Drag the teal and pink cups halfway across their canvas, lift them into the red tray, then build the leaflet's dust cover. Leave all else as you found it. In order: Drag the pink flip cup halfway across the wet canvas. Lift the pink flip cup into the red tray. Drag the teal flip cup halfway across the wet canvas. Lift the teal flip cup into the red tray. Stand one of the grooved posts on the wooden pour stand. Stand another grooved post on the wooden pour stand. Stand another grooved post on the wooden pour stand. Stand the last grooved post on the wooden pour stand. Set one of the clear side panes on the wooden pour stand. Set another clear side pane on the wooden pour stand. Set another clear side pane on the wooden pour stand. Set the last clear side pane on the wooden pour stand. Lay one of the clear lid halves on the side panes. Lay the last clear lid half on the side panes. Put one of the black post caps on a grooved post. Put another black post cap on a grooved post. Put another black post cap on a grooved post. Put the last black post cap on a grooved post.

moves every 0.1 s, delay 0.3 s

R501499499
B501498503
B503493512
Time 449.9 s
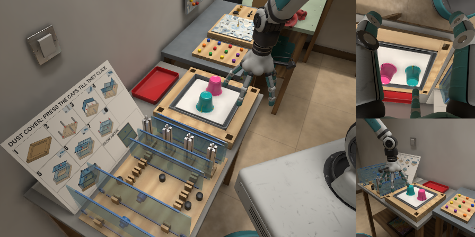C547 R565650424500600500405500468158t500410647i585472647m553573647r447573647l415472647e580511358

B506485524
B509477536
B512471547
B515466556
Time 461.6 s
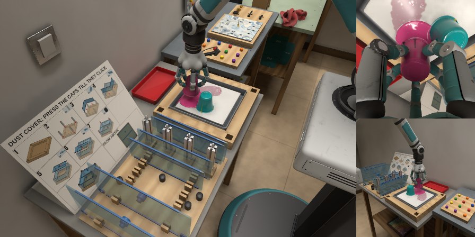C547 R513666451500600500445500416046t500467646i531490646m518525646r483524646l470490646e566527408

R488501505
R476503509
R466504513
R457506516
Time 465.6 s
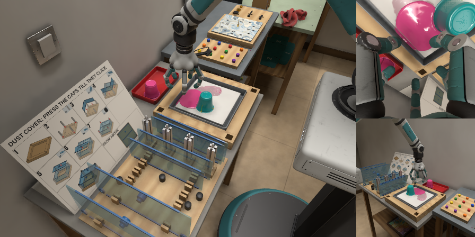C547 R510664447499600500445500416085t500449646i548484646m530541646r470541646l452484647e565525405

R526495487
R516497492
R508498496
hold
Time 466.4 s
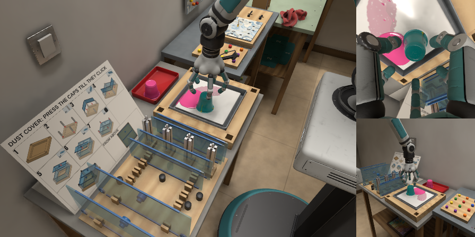C547 R527661438500600500445500416085t500449646i548484646m530541646r470541646l452484647e574516400

R500517500t500504500r503496500
R500520501t500504500i495502500m497496500r503496500l505501500
R501522500t500504500i495501500m497496500r503496500l505501500
R501521500t500504500i495501500m497496500r503496500l505501500
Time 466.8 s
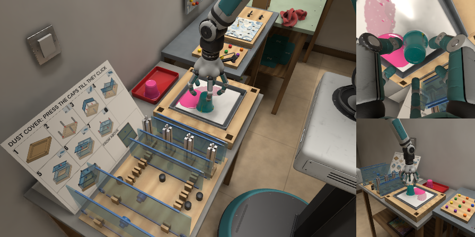C547 R527667438500600500445500416077t500453646i544486647m527537646r473537647l456486647e572519402

R501516500t500504500i495501500m497496500r503496500l505502500
R501511500t500504500i496502500m497496500r503496500l505502500
R502506500t500504500i496502500r503496500l505502500
Rt500504500i496502500m497496500r503496500l505502500
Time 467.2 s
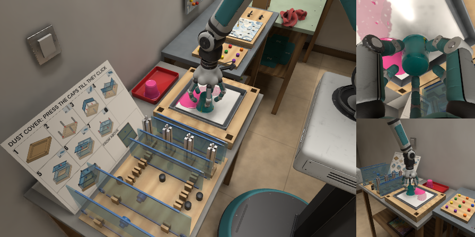C547 R527675438500600500446500416067t500458646i539487647m524533646r476533647l461487647e567524405

R501499500t500504500i495501500r503496500l505502500
Rt500504500i495501500m497497500r503496500l505502500
Rt500504500i495501500m497497500r503496500l505501500
Rt500504500i499500500m498496500r503496500l501500500
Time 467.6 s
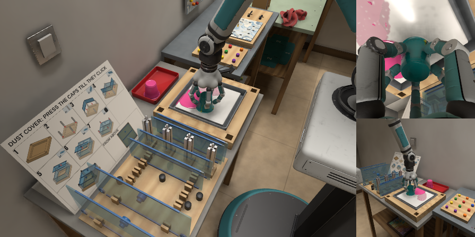C547 R527676438500600500445500416055t500463646i533489647m521529646r480528647l468490647e567525406

Rt500504500m498496500r501498500
Rt500501500i497501499m499499500r501498499l504501499
Rt500504499i491503497m496495498r504494497l509503497
Rt500507497i487504495m494492496r507490495l513504495
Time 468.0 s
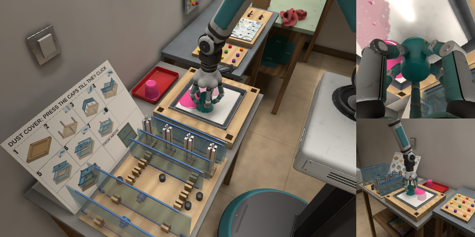C547 R527676438500600500445500416049t500466647i533489647m519526647r481526647l468490647e567525406

Rt500508497i486505495m493490495r508489495l514504495
Rr507490495
Ri487504495
R503499502
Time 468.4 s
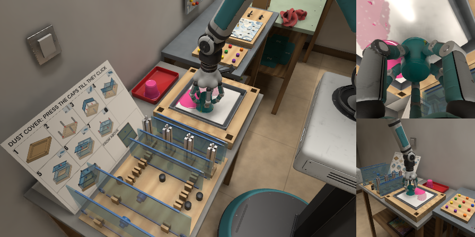C547 R527676438500600500445500416047t500467646i531490647m518525646r482524646l470491647e567525406

R507499505
R512499510
R515499514
R517499516
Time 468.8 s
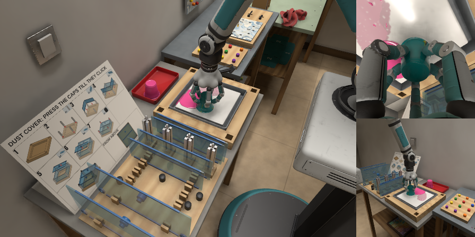C547 R528676439500600500446500416047t500467646i531490647m518525646r482524646l471491647e567525407

R518499517
R519499517
R519499516
R518500516
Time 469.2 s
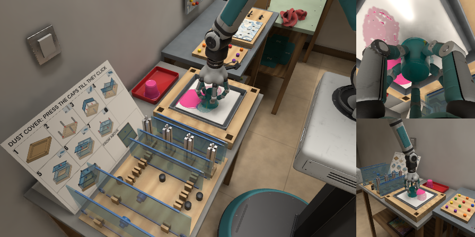C547 R536676447499600500446499416047t500467646i531490647m518525646r482524646l471491647e571525410

R518500516
R517499515
R516499514
R512499511
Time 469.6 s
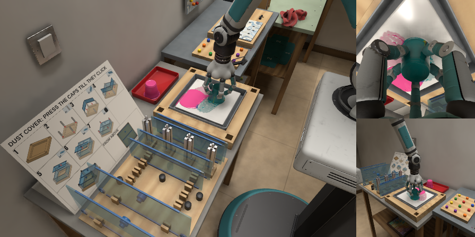C547 R542676453499600500446499416047t500467646i531490647m518525646r482524646l471491647e575525414

R508499507
R504497502
R502494500
R500488499
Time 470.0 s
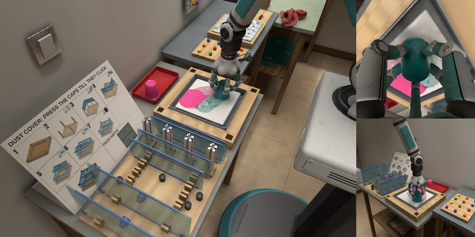C547 R548676458499600500445499416047t500467646i531490647m518525646r482524646l471491647e578525417

R500484499
R501482499
R501483500
R501487500
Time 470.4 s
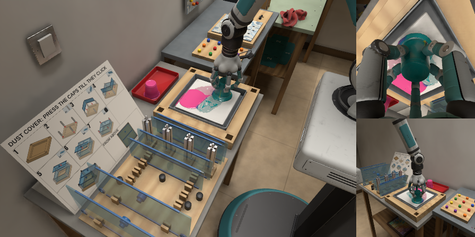C547 R548672457500600500445500416047t500467646i531490647m518525646r482524646l471491647e580522415

R501491500
Rt500508496r507492496l512503495
R501498499
hold
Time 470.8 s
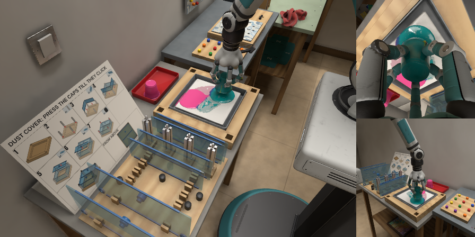C547 R548666458500600500445500416047t500467646i531490647m518525646r482524646l471491647e582519412

hold
hold
hold
hold
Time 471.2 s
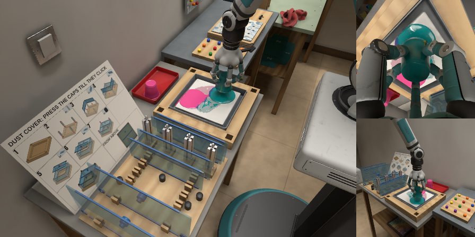C547 R548666458500600500445500416047t500467646i531490647m518525646r483525646l471491646e582519412

hold
hold
hold
R496500502
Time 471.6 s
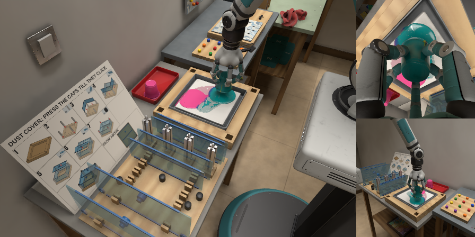C547 R548666458500600500445500416047t500467646i531490647m518525646r483525646l471491646e582519412

R489500506
R479501511
R471502516
R463503520
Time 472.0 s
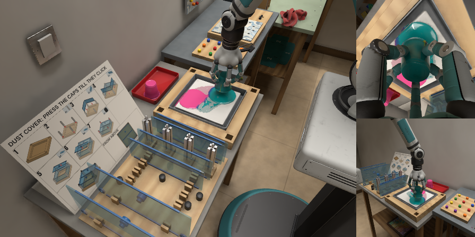C547 R545666459500600500446500416047t500467646i531490647m518525646r483525646l471491646e581520412

R458504523t500508497m493491495r506491496l512502495
R456504524
R455503524
R456503524
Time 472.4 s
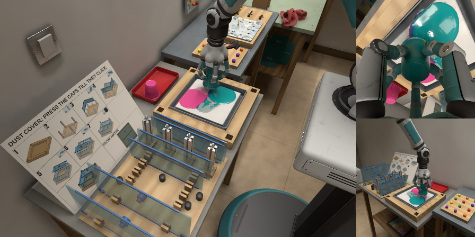C547 R528668468500600499446500416047t500467646i531490647m518525646r482524646l471490646e573528416

R456503524
R456503524
R456503524
R458504523
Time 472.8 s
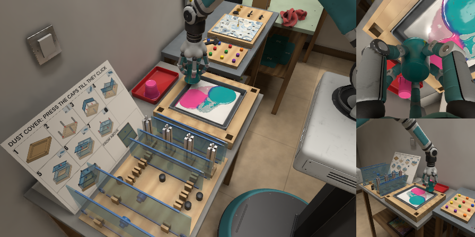C547 R511670477500600499445500416047t500467646i531490646m518525646r482524646l471490646e564541421

R460504522
R465509519
R471515515
R482521510
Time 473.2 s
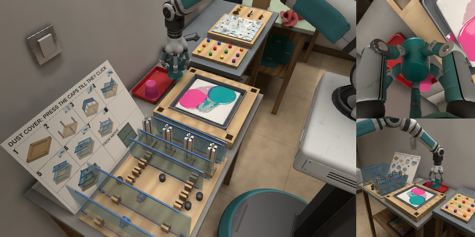C547 R490672488500600499446500416047t500467646i531490646m518525646r482524646l471490646e556559425

R491524506
R497522502
R499517500
R500509500
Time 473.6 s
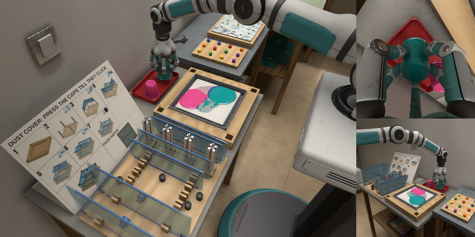C547 R483682492500600499445500416047t500467646i531490646m518525646r482524646l471490646e552580427

R501504500
R501500500
hold
hold
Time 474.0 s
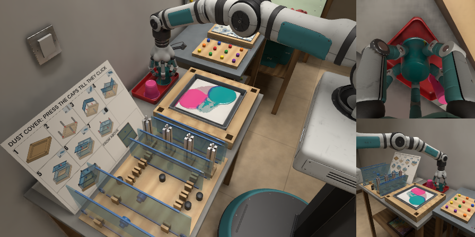C547 R483686492500600500445500416047t500467646i531490646m518525646r482524646l471490646e552586427

Rt500505498i492502497m496494497r504495498l507502497
Rt500501500i499500500m499499500r501499500l501500500
R501498499t500499500i501500500m500501500r500501500l499500500
hold
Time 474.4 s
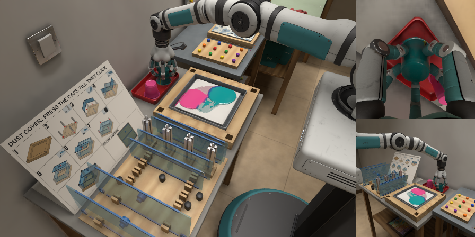C547 R483686492500600500445500416047t500467646i531490647m518525646r482524646l470490646e552586427

R502498499t500499500i501500500m500501500r500501500
R502496499m501501500r499501500l499500500
R501489499t500496500i503499500m503503500r497503500l496498500
R501481498t500494500i507498500m504505500r495507500l492497500
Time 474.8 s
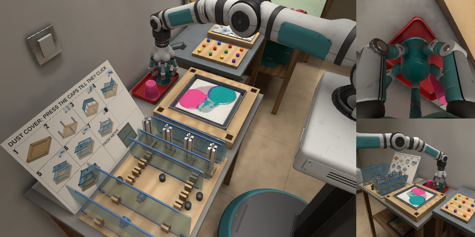C547 R483686492500600500445500416051t500465646i533489647m519527646r481526647l469490647e552585427

R503471494i506498500m504505500r496506500
R506465487i503499500l496499500
R509466477
R512470467500499500500
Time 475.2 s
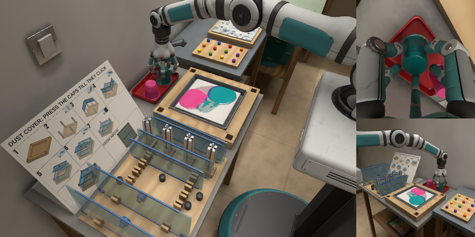C547 R483679491500600500445500416062t500460646i538488647m522531646r477531647l462488647e552577426

R515475457
R518479451500499499500
R520482448
R520484448499499499500t500500501
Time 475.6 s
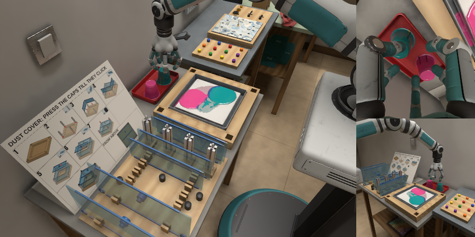C547 R489665476499600500446500416065t500459646i539487647m524533646r476533647l461487647e555552420

R519486447499499500500
R519488447499499500500
R520490446
R520491447500498499500
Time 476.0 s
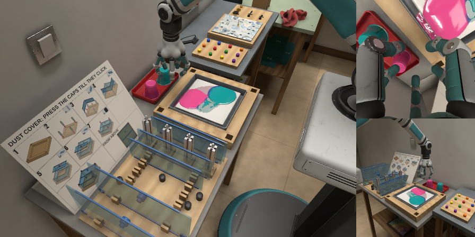C547 R496659457499600501447500415065t500459647i539487647m524533646r476533647l461487647e560533408

R520491447
R520491447499499500500
R520491447499499500500
R520491447
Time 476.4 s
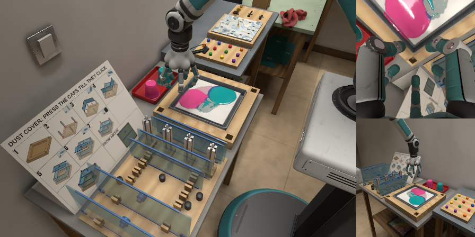C547 R504655434500600501449501414065t500459647i539487647m524533646r476533647l461487647e565520396

R520491447499499500500
R520492447499499500500
R520494447499499500500
R520496447499499500500
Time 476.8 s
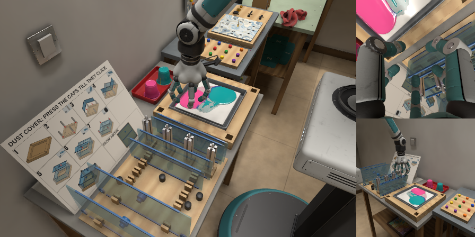C547 R512652411499600501450500413065t500459647i539487647m524533646r476533647l461487647e573511384

R520498447499498499500
R519500448
R518501452499499500500
R516501458
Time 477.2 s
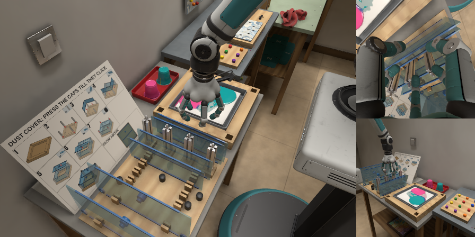C547 R521650385500600501452501412065t500459647i539487647m524533646r476533647l461487647e580506374

R512501470
R508500482
R504500492
hold
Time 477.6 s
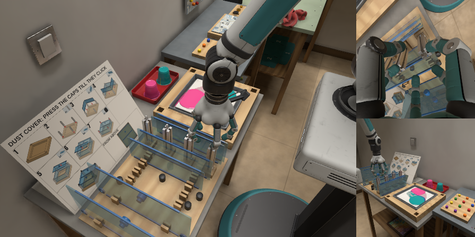C547 R527651369500600500453500412065t500459647i539487647m524533646r476533647l461487647e583504367

hold
hold
hold
hold
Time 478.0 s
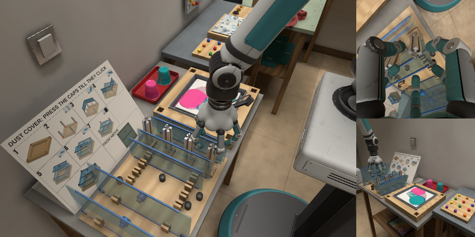C547 R527651368500600500453500412065t500459647i539487647m524533646r476533647l461487647e584504366

hold
R501499501
hold
hold
